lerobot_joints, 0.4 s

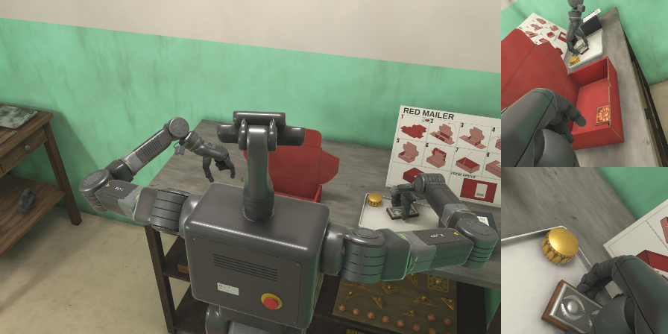R joints 67 51 -77 74 81 -43 -6, 588 -309 859, 0 0 -100, 89 46 0, 46, tips 15 15 124, 24 76 125, 7 77 125, -10 40 59, -21 40 54. L joints 44 67 -35 102 112 -72 -46, 418 276 994, -2 -19 -98, -34 92 -18, 36, tips 15 -11 125, 15 -82 125, 6 -43 74, -10 -40 66, -21 -39 59. Torso joints 318. Base. Camera -693 -244 1944, 75 28 -60, 33 -94 -3
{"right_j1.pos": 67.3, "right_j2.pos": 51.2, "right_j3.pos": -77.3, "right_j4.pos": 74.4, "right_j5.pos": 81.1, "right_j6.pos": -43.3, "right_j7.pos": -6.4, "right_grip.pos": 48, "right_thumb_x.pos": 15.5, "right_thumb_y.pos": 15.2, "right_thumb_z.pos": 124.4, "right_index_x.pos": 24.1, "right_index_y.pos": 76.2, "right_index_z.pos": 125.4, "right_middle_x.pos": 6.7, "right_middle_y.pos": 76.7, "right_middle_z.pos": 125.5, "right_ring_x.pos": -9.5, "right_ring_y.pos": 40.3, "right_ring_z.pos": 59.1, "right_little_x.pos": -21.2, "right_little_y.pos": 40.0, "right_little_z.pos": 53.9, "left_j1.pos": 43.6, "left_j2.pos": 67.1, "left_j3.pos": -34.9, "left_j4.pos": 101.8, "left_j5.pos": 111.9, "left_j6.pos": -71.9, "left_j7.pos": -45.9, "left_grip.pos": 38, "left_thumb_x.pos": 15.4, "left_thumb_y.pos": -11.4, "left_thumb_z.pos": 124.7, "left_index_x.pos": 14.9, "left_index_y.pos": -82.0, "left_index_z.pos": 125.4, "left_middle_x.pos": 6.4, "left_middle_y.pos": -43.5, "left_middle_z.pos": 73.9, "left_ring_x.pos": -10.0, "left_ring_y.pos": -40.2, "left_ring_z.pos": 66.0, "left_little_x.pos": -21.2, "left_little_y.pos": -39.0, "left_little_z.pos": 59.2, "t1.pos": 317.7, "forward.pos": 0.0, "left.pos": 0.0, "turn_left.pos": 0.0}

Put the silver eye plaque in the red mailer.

{"right_j1.pos": 70.3, "right_j2.pos": 52.6, "right_j3.pos": -76.0, "right_j4.pos": 76.9, "right_j5.pos": 81.3, "right_j6.pos": -47.5, "right_j7.pos": -5.0, "right_grip.pos": 33, "right_thumb_x.pos": 17.3, "right_thumb_y.pos": 41.9, "right_thumb_z.pos": 118.3, "right_index_x.pos": 22.7, "right_index_y.pos": 62.4, "right_index_z.pos": 123.1, "right_middle_x.pos": 6.2, "right_middle_y.pos": 63.0, "right_middle_z.pos": 122.0, "right_ring_x.pos": -9.5, "right_ring_y.pos": 41.3, "right_ring_z.pos": 57.1, "right_little_x.pos": -21.2, "right_little_y.pos": 41.0, "right_little_z.pos": 51.9, "left_j1.pos": 43.6, "left_j2.pos": 67.0, "left_j3.pos": -34.9, "left_j4.pos": 101.7, "left_j5.pos": 111.9, "left_j6.pos": -71.9, "left_j7.pos": -45.9, "left_grip.pos": 37, "left_thumb_x.pos": 15.4, "left_thumb_y.pos": -11.5, "left_thumb_z.pos": 124.8, "left_index_x.pos": 14.8, "left_index_y.pos": -82.1, "left_index_z.pos": 125.4, "left_middle_x.pos": 6.4, "left_middle_y.pos": -43.8, "left_middle_z.pos": 73.4, "left_ring_x.pos": -10.1, "left_ring_y.pos": -40.4, "left_ring_z.pos": 66.2, "left_little_x.pos": -21.0, "left_little_y.pos": -39.6, "left_little_z.pos": 58.5, "t1.pos": 317.7, "forward.pos": -0.1, "left.pos": 0.1, "turn_left.pos": 0.0}
